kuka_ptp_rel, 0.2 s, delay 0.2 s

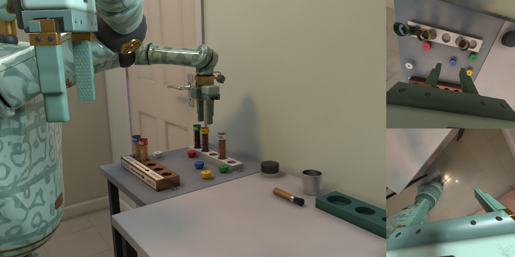R joints 121 -14 64 103 0 148 19, 346 -453 1192, 0 0 -100, 0 -100 0, 110. L joints 116 56 -110 81 133 -103 85, 549 400 966, -2 -1 -100, 50 -86 0, 44. Torso joints 274. Base. Camera 466 -880 1261, 3 97 -25, 100 -4 -3

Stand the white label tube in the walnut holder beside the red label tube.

R: PTP_REL {A1 -0.01, A2 -0.06, A3 -0.01, A4 0.01, A5 -0.02, A6 0.02, A7 0.03}
L: PTP_REL {A1 -2.62, A2 -2.73, A3 0.78, A4 -5.62, A5 -0.59, A6 1.29, A7 -3.30}
